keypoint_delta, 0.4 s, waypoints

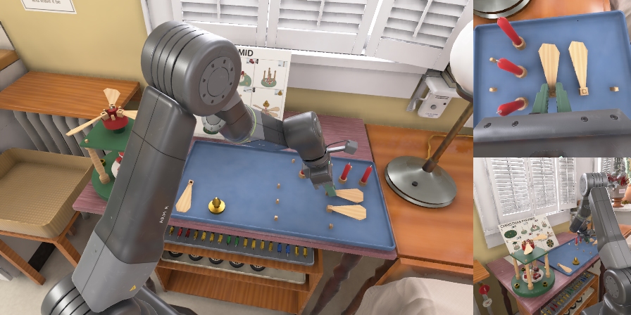R 272 613 496, 49 87 -8, -16 0 -99, 12. Base. Camera 643, 1 70 71, 100 -1 0

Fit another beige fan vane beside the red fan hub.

R500481500499499496500499504 B500500500
